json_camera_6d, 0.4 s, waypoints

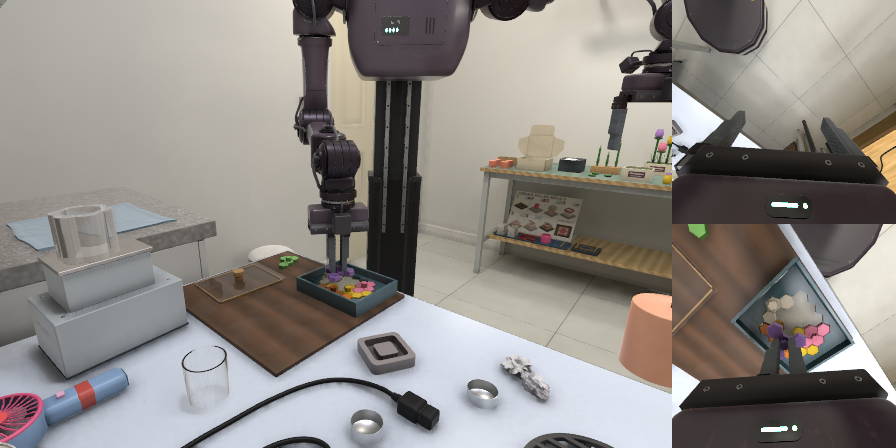R 4 81 754, 0 96 29, 98 -5 19, 11. L 579 -149 705, 0 96 29, 100 1 -5, 110. Base. Camera 370, 0 -96 -29
{"right": {"position": [0.004, 0.081, 0.754], "rotation": [-0.195, -0.283, 0.939, 0.981, -0.055, 0.187], "gripper": 0.011}, "left": {"position": [0.579, -0.149, 0.705], "rotation": [0.055, -0.292, 0.955, 0.998, 0.015, -0.053], "gripper": 0.110}, "base": [0.000, 0.000, 0.000]}

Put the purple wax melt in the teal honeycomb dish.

{"right": {"position": [0.012, 0.083, 0.772], "rotation": [-0.295, -0.274, 0.915, 0.955, -0.091, 0.281], "gripper": 0.000}, "left": {"position": [0.579, -0.148, 0.704], "rotation": [0.055, -0.292, 0.955, 0.999, 0.013, -0.053], "gripper": 0.110}, "base": [0.000, 0.000, 0.001]}
